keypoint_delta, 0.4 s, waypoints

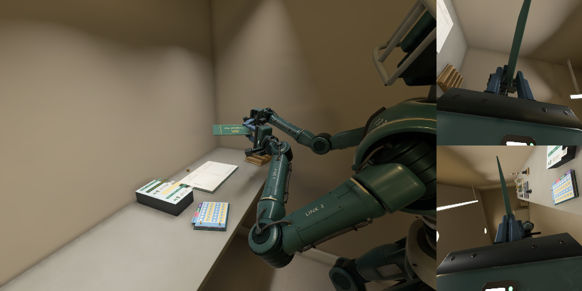R 114 203 879, -63 6 -77, -5 99 13, 2. L 120 212 812, -40 -14 91, 5 -99 -13, 30. Base. Camera 510, -2 31 95, 100 5 0

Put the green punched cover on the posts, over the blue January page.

R500500500500504500501495499 L501500500497529504500469496 B500500500
